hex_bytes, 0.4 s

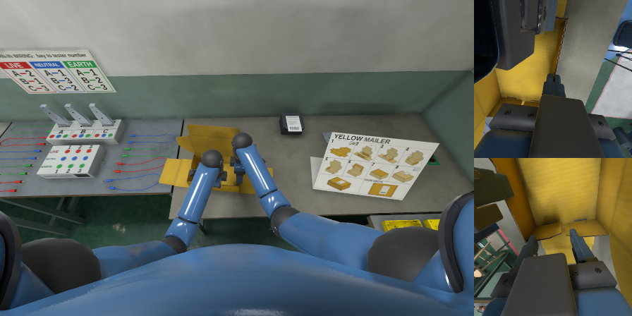R 15 784 385, -2 99 -12, 11 12 99, 65. L -88 787 336, 0 100 0, -11 0 -99, 2. Base. Camera 868, 0 85 52, 100 0 0

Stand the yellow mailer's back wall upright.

8008008008008008004818018048007FF7FF800D3A800800800
